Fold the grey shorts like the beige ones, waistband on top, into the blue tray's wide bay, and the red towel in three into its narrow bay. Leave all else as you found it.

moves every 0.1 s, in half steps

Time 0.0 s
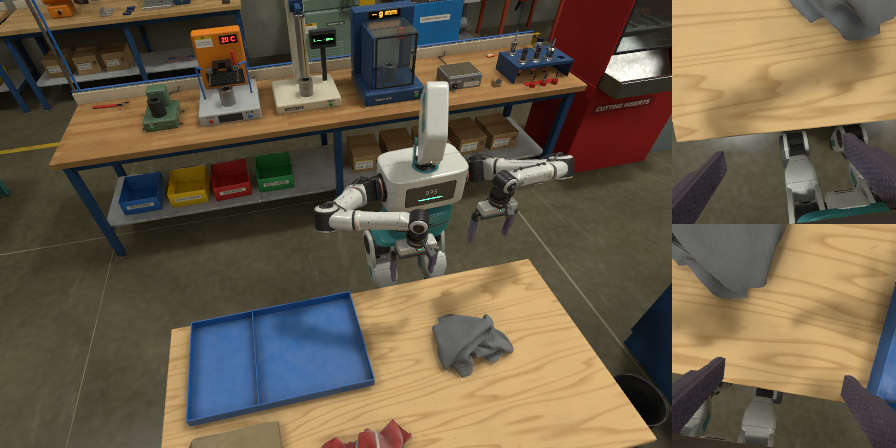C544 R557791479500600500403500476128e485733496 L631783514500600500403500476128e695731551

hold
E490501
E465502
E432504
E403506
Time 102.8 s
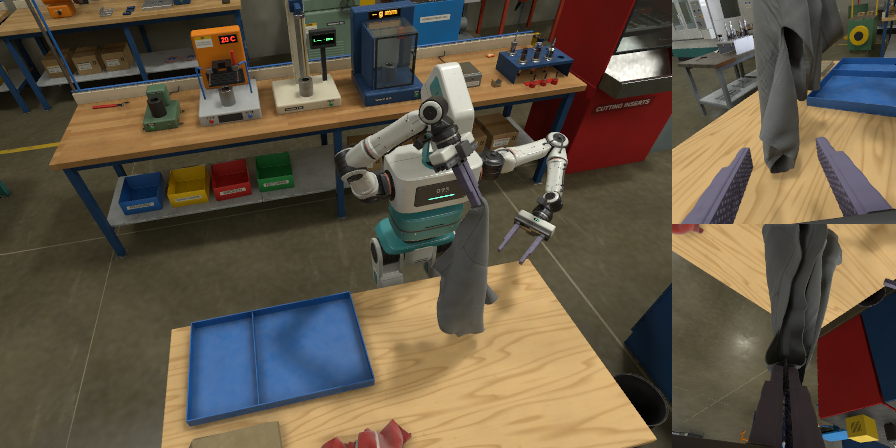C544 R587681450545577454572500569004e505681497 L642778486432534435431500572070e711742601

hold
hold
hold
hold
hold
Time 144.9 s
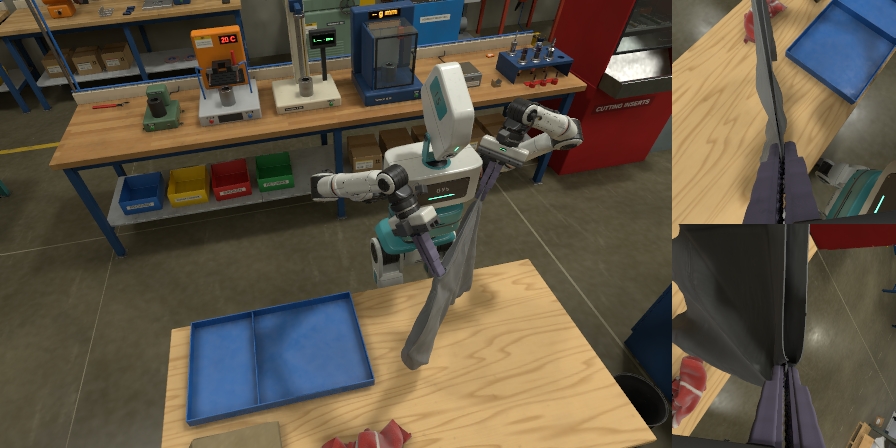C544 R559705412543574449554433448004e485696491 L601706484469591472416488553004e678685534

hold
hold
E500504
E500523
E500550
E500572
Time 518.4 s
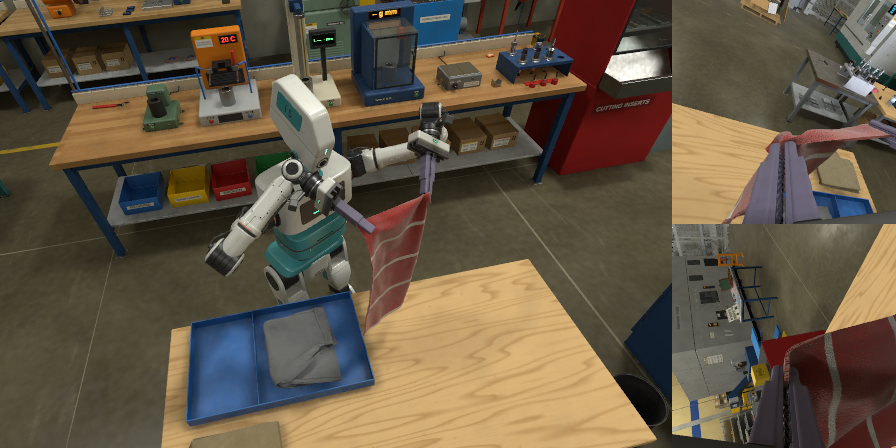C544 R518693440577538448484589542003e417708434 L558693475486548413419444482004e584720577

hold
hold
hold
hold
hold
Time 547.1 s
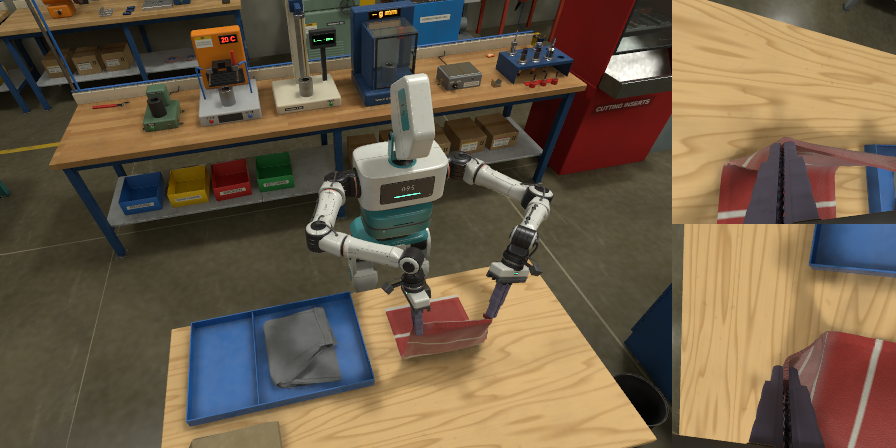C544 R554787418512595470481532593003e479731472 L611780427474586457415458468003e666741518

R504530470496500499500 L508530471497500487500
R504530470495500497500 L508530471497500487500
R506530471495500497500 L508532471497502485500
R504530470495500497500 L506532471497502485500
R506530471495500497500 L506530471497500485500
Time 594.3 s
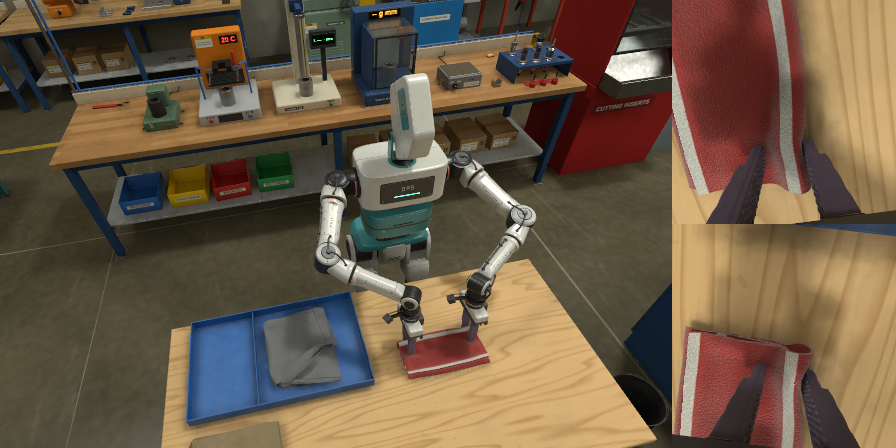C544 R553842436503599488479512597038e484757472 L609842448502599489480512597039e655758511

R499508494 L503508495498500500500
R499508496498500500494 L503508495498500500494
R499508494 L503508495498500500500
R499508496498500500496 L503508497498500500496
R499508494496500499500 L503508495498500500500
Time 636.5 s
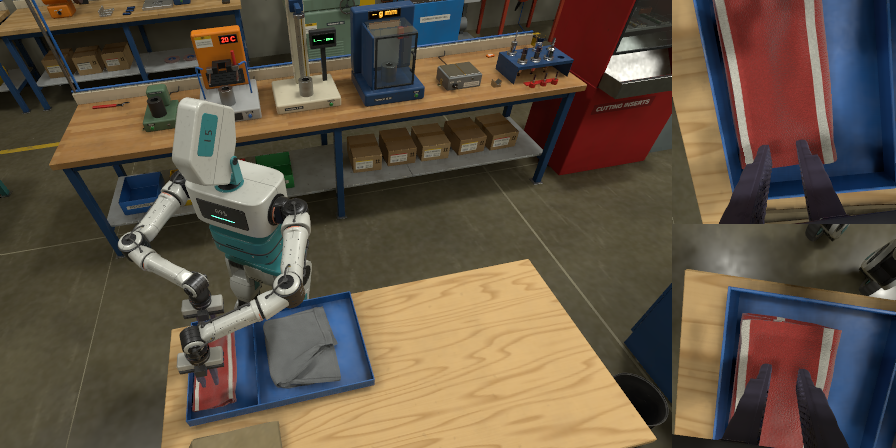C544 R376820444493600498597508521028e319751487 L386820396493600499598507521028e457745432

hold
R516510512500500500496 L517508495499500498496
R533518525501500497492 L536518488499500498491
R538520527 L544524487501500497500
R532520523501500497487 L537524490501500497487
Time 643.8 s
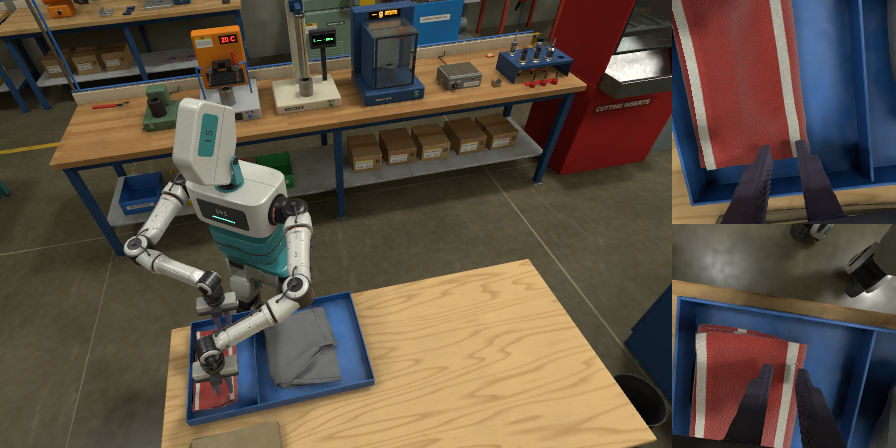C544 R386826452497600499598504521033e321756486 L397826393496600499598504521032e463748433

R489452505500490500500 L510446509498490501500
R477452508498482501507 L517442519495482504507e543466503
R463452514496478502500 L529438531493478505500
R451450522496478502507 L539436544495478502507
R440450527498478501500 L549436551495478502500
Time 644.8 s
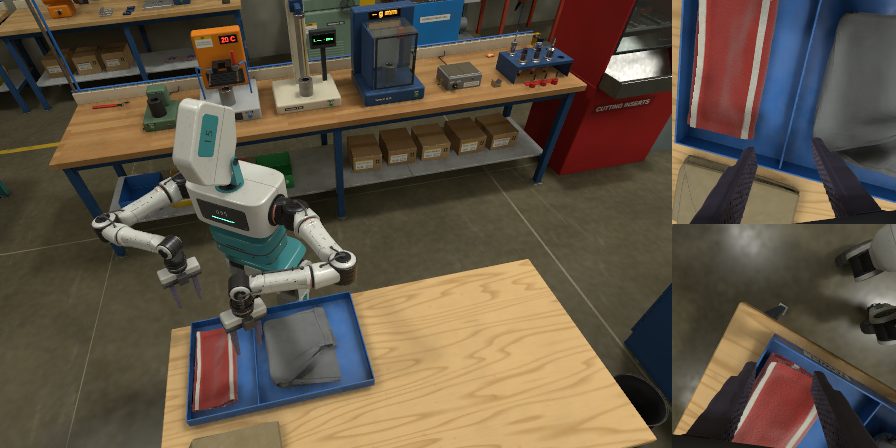C544 R356800464497600492582507557066e293743502 L421793415492598485582515555065e497735444

R433464532498478505500 L559454529496478502500e554486537
R434466534498478505504 L559458524499476503505e549494537
R434466534498478505500 L558460522499478503500
R432466534499480507505 L560460522498478501505
R431468537499480507500 L562462521498478501500
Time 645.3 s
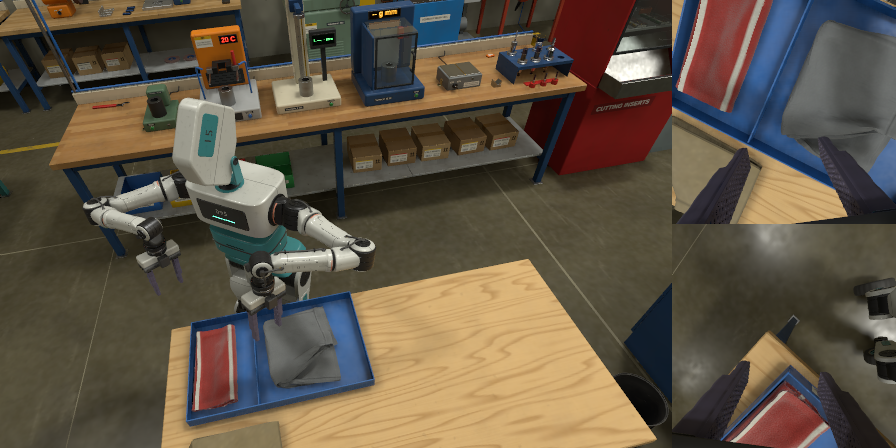C544 R338790473494599488568513572075e280738518 L437782421493598480568519571075e511733455

R432468539498478505505 L562464521498478501505
R430470540498478505500 L562466521498478501500
R428472540498478505505 L562470521498478501505
R426474541498478505500 L564472520498478501500
R425474544499478507505 L565472519498478501505
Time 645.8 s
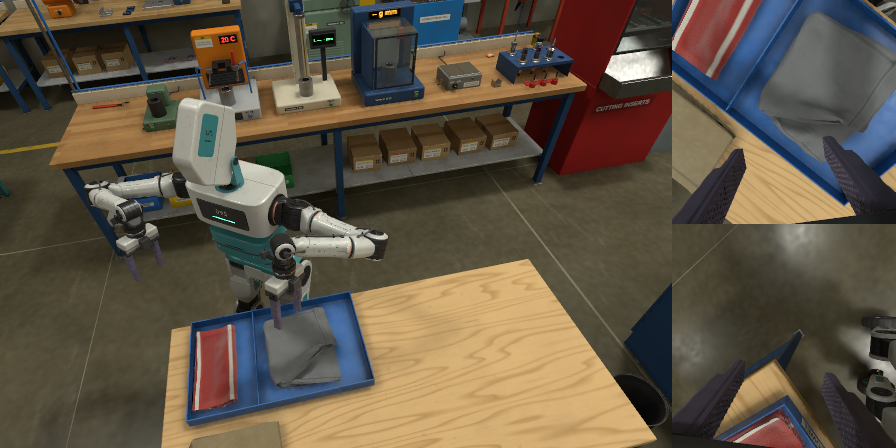C544 R318782485493598483551518584090e271737542 L455773427496597476551522583090e521736467

R424476547497478508500 L567474518496478502500
R430480544498480505500 L563480518496478502500
R458488528499488503500 L538488512500486500500
R486496508501496502500 L512496501
hold
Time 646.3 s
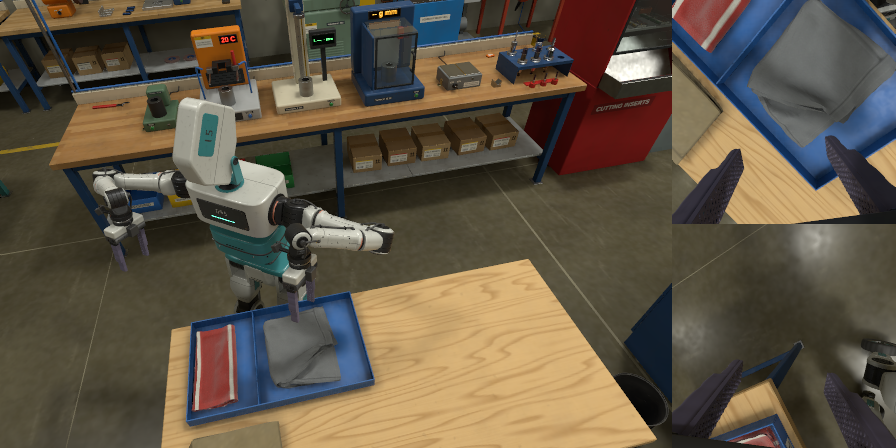C544 R306779492492598481539521589090e269738561 L465769430498597474540524588090e526739476

hold
R500500500
hold
B500500497
B499500490
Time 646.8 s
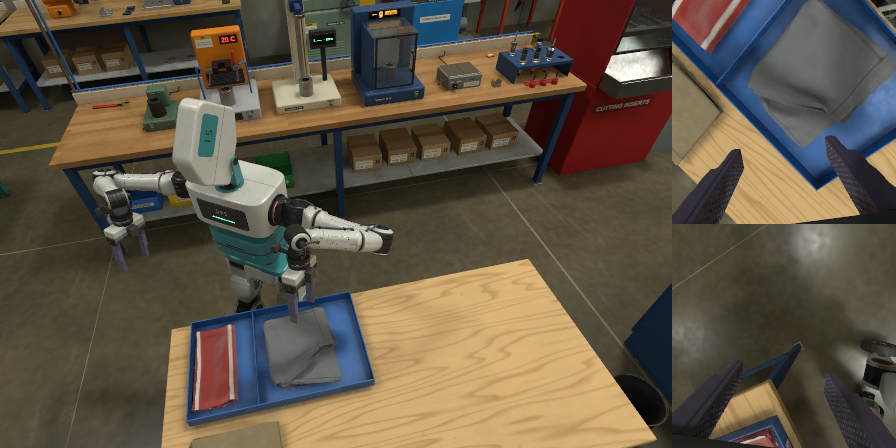C544 R306779493492598481540521589090e269738561 L464769429498597475541524588090e526739475

L500500500 B497500480
R499500503 B496500469
B495500458
R498500501 L497500499 B494500449
B493501442
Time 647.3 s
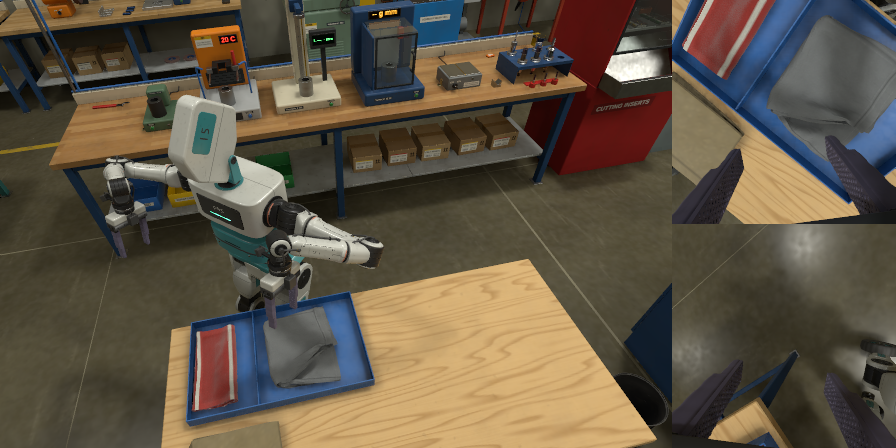C544 R300779511489598483553521582090e273738581 L447769424494597475554524581090e517739462

B492501435
R501500502 B491500429
B490500425
B490501423
L500500500 B490501422
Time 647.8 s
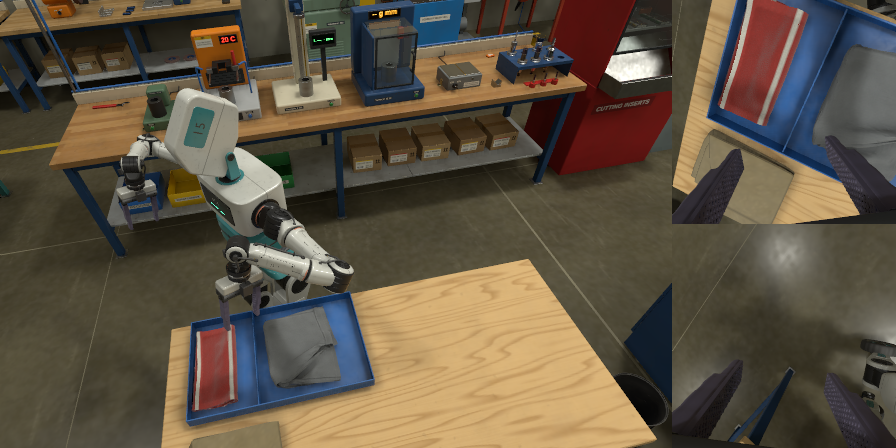C544 R297779546484598486574521564090e290738621 L415769422488597478574524563090e492739439

B491501422
B491501424
B491501427
B492500432
B493500439
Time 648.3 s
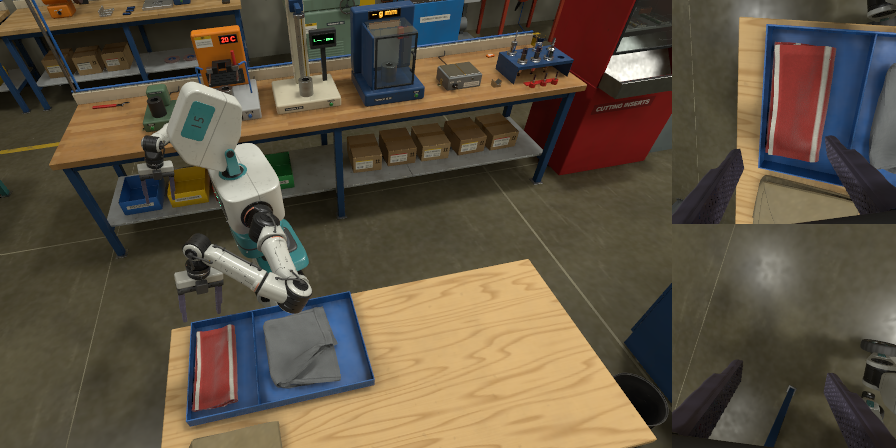C544 R304779580481598491589521541090e319738654 L383769429482597482588524540090e462739424

B493500447
B494500456
L503500499 B496500465
R499500497 B497500475
B498500486
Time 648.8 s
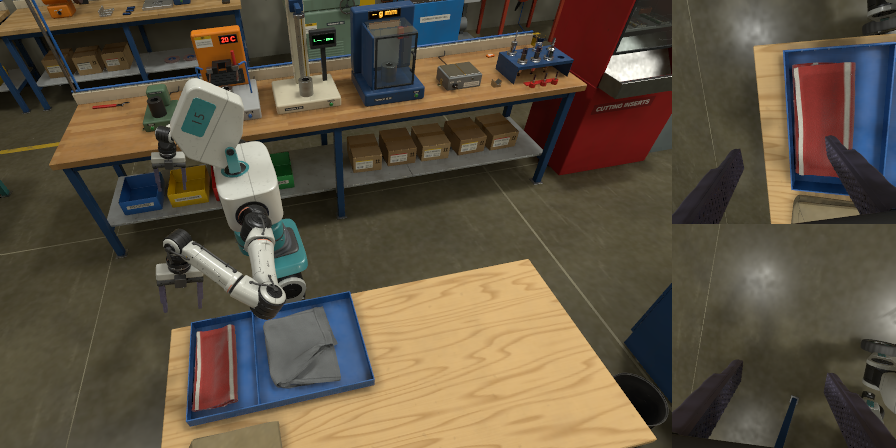C544 R311779596480598494593521529090e338738669 L368769435480597485593524528090e443739419

L503500499 B498500495
B495500500
B489500501
B481500500
B473500500
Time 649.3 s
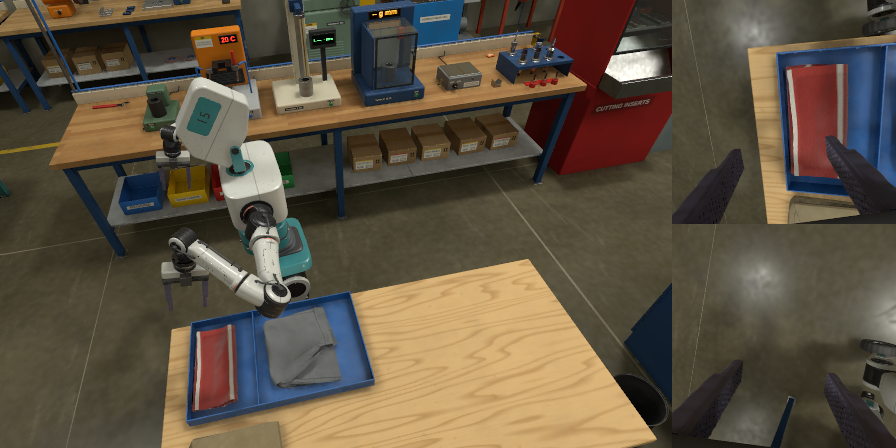C544 R317779598481598494594520528090e343738671 L374769437480597485593524527090e447739421

B466500500
B461500500
B455500500
B450500500
B445500500
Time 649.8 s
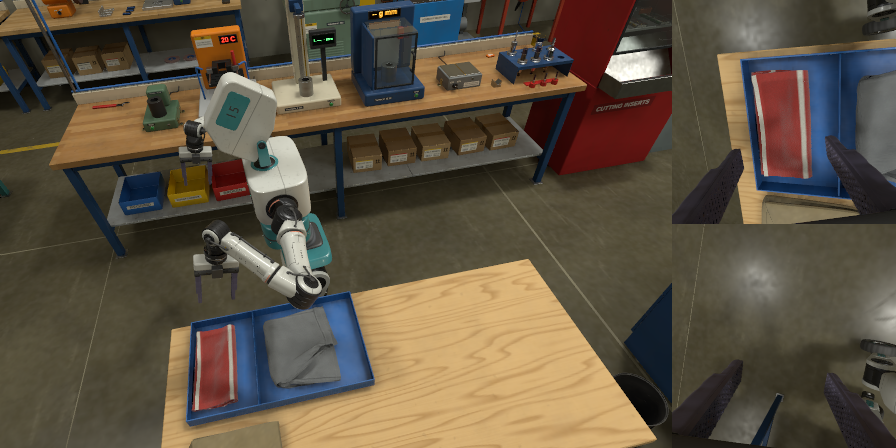C544 R340779605480598494594521529090e365738678 L397769444480597485593524527090e469739427

B441500500
B437500500
B434500501
B431500501
B430500500
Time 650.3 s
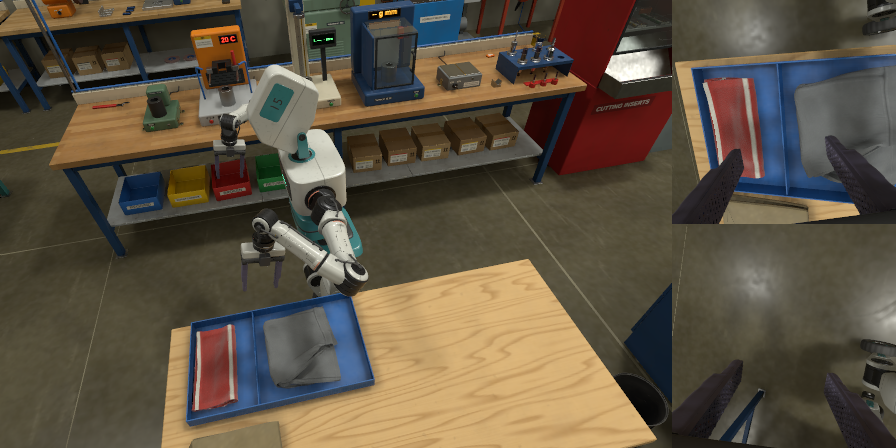C544 R375779616480598494594521529090e398738688 L432769455480597485593524528090e503739438

B429500500
B429500500
B429500500
B430500500
B432500501
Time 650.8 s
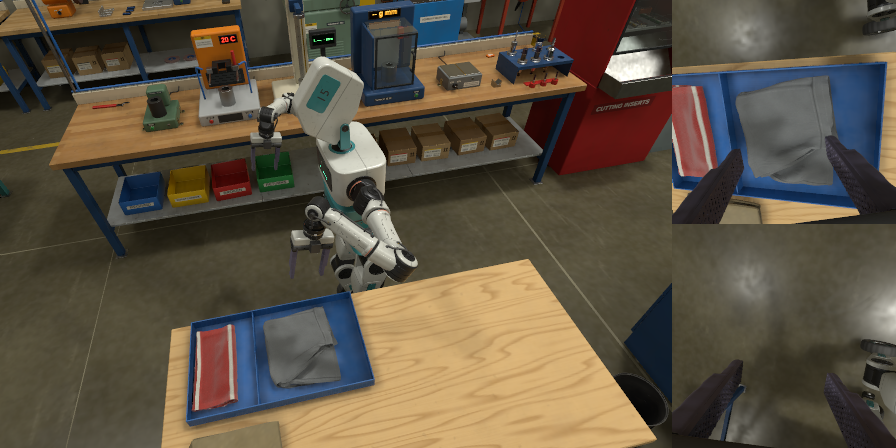C544 R412779627480598494594521529090e436738699 L469769466480597485593524527090e540739449

B435500501
B438500500
B442500500
B446500500
B451500500
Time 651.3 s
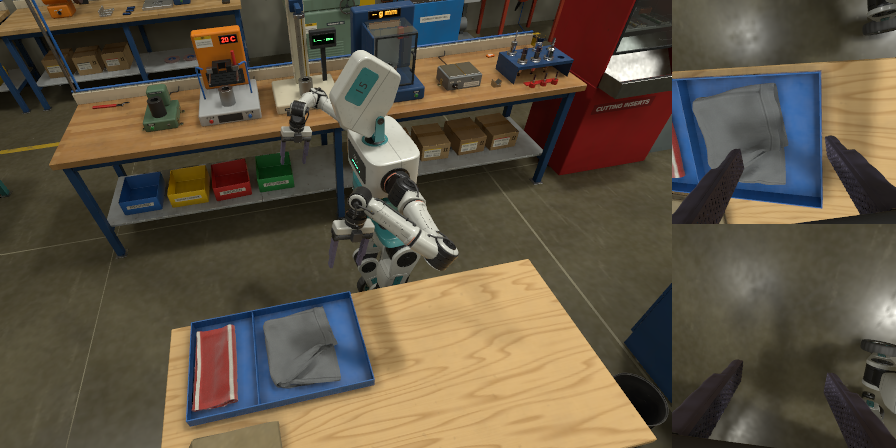C544 R443779637480598494593521529090e467738709 L500769476479597485593524528090e572739459

B457500500
B463500501
B469500501
B475500500
B482500500
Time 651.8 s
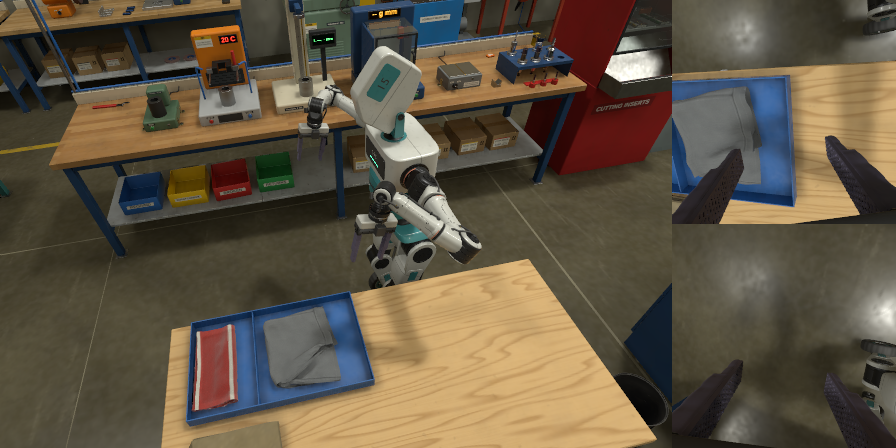C544 R460779642480598494593521529090e486738715 L517769481479597485593524528090e591739465

B489500500
hold
B501500505
B503500513
B503500522
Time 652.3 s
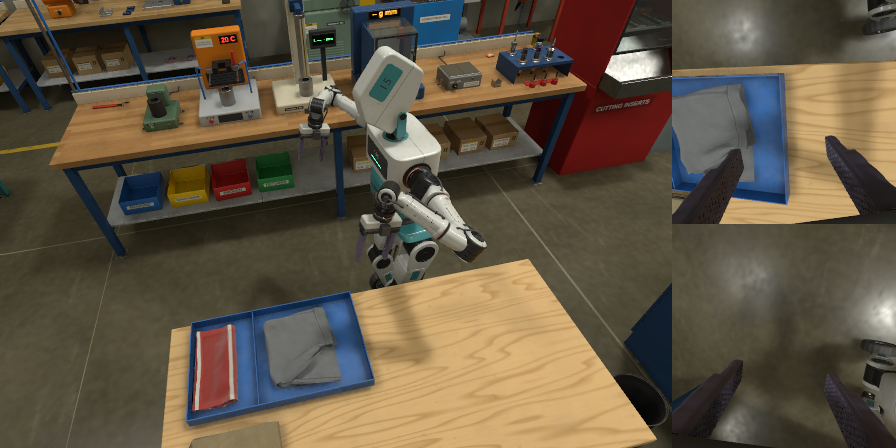C544 R459779639480598493593521531090e486738714 L521769480480597484592524530090e595739466

R501500498 B504500531
B505500539
R499500497 L501500498 B506501546
B507501553
L503500499 B508500560
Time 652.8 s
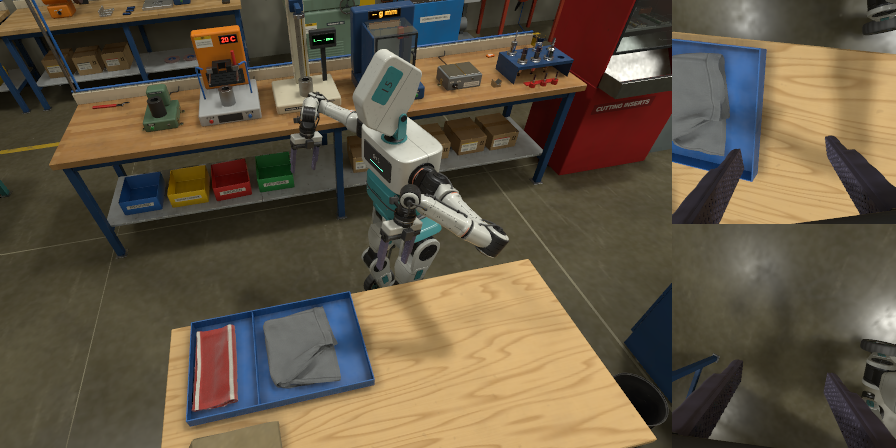C544 R452779619482598490586521547090e466738699 L540769472483597481586524545090e614740471

B509500566
R498500499 B509501570
B510501574
B511501577
B511501580
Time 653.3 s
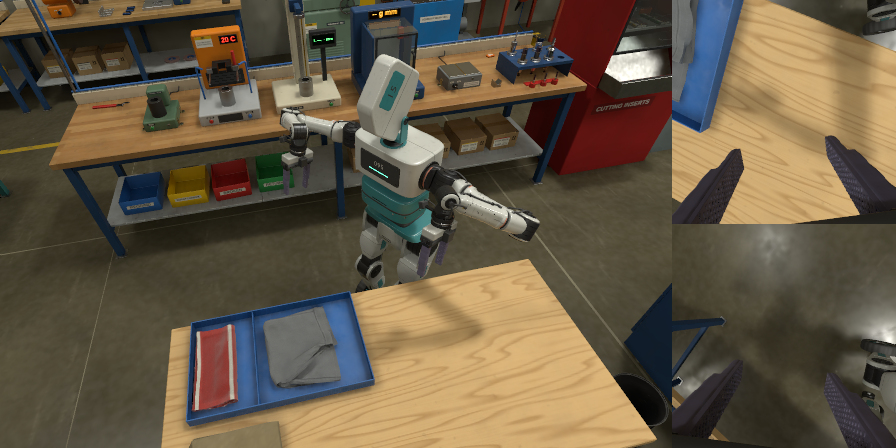C544 R446779583485598486570520569090e439738665 L572769468489597477570524567090e643740486

L500500500 B511501581
B511501581
B511501580
B510500579
B510500576
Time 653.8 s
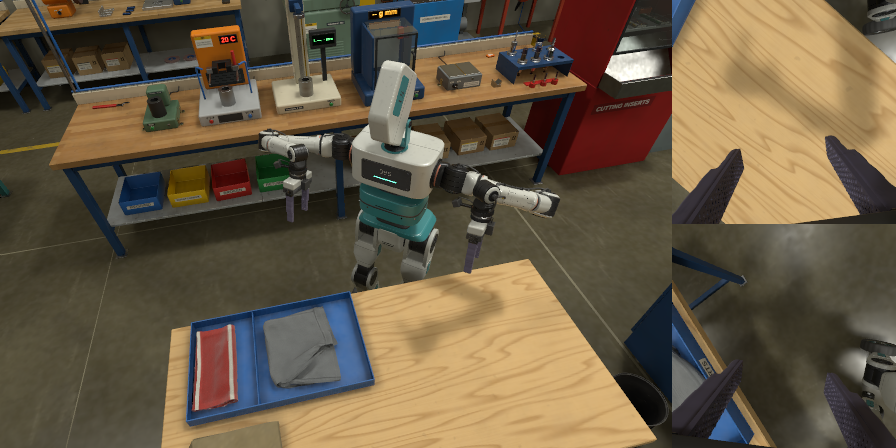C544 R452779545491598482546520587090e421738620 L607769473496597475546524585090e669740512

B510501572
B509501567
B508501562
R501500502 B508500557
B507500550
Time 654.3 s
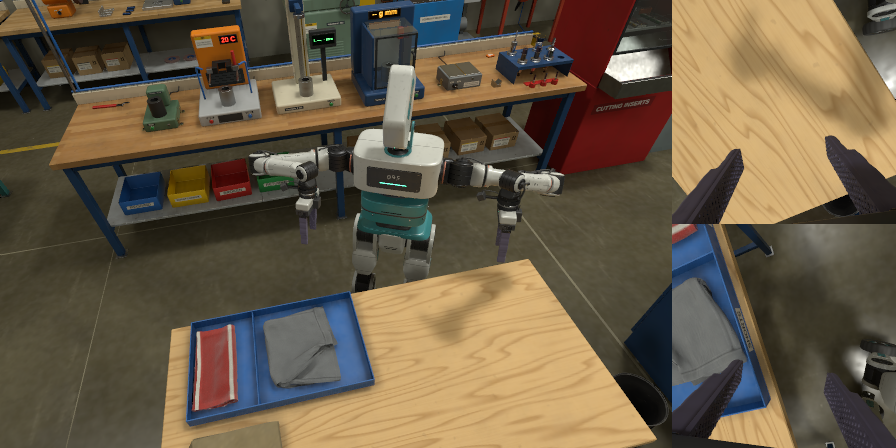C544 R465779517495598480523520595090e416738581 L633769484502597475524524594090e684740538

L498500499 B506500542
B505500534
R498500502 B503500526
B502500518
L498500500 B501500509
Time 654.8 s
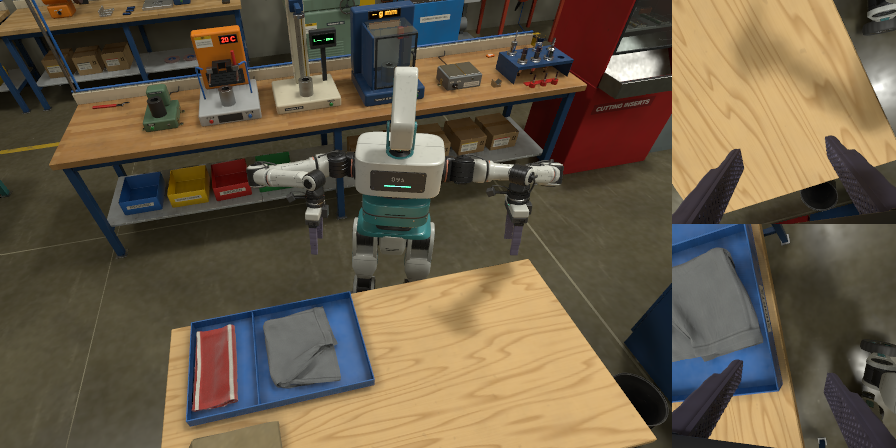C544 R473779506497598480513521597090e417738562 L643769491505597475514524596090e688740552

B505500502
R498500500 B514500499
B522500500
B520500500
hold
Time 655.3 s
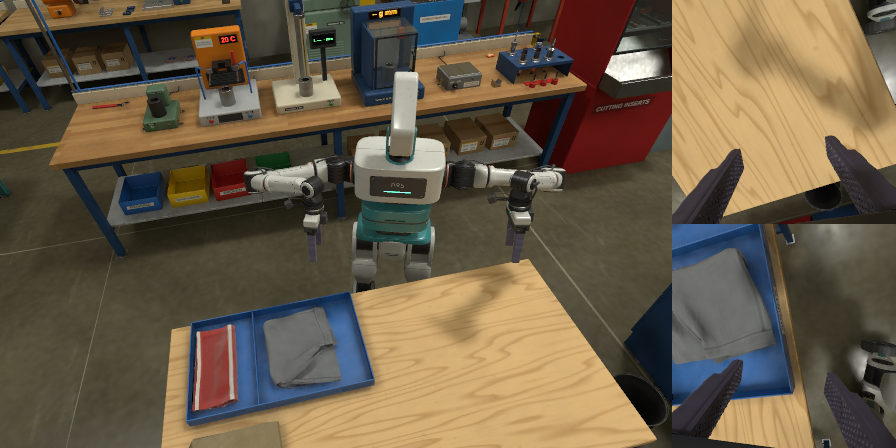C544 R471779498497598480513520597090e416738555 L641769482505597475514524596090e687739544

hold
hold
hold
hold
hold
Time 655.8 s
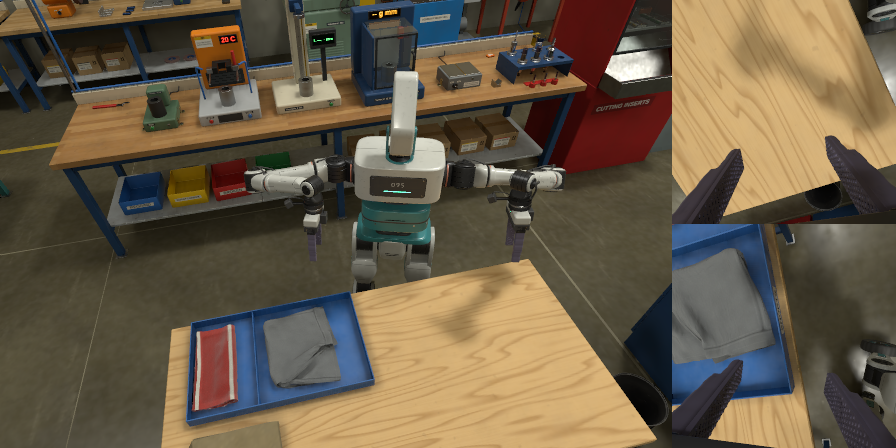C544 R471779499497598480513521597090e416738555 L641769483505597475514524596090e687739544

hold
B500500498
B501500488
B503500471
R498500500 L498500498 B505500455
